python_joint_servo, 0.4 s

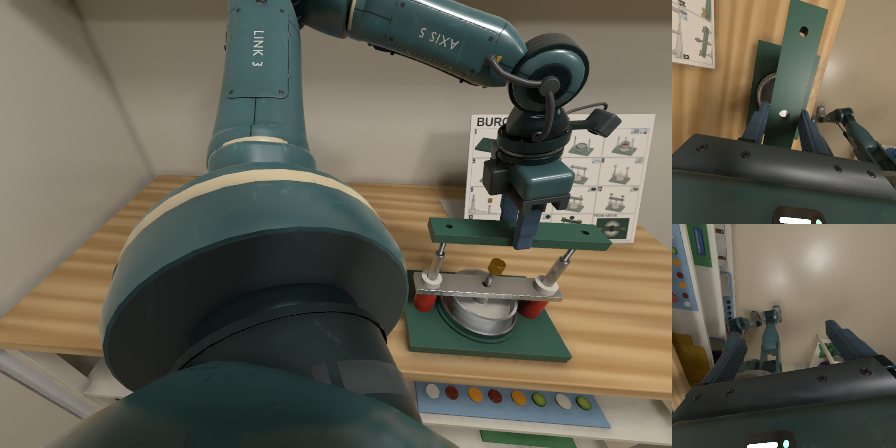R joints -9 120 31 128 -55 86 -132, 307 -281 263, 0 0 -100, 0 -100 0, 110. L joints -12 124 17 123 -65 60 17, 397 300 216, 23 -9 -97, -38 -93 0, 40. Torso joints 424. Base. Head 72 39. Camera 56 82 483, 23 74 -64, 95 -30 0
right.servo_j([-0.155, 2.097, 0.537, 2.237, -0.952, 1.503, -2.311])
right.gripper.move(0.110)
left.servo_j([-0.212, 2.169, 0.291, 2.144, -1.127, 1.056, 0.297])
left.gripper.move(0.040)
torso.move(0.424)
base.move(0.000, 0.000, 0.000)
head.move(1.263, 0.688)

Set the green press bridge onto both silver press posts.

right.servo_j([-0.152, 2.094, 0.536, 2.238, -0.953, 1.504, -2.311])
left.servo_j([-0.223, 2.167, 0.283, 2.150, -1.143, 1.038, 0.304])
left.gripper.move(0.000)
